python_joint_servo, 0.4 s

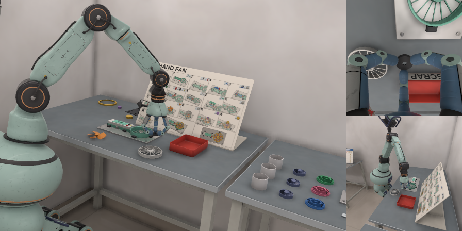R joints 41 24 104 10 44 -17, 349 -316 53, 0 -1 -100, 86 -51 0, 26, tips 0 -21 132, 19 10 133, -18 10 133. Torso joints 168. Base. Camera -1003 -1111 646, 84 44 -30, 49 -87 9
arm.servo_j([0.710, 0.419, 1.815, 0.173, 0.764, -0.296])
arm.gripper.move(0.026)
arm.move_thumb(0.000, -0.021, 0.132)
arm.move_index(0.019, 0.010, 0.133)
arm.move_middle(-0.018, 0.010, 0.133)
torso.move(0.168)
base.move(0.000, 0.000, 0.000)

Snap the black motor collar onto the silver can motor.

arm.servo_j([0.513, 0.380, 1.864, 0.132, 0.731, -0.074])
arm.gripper.move(0.011)
arm.move_thumb(0.000, -0.018, 0.131)
arm.move_index(0.017, 0.009, 0.131)
arm.move_middle(-0.016, 0.008, 0.132)
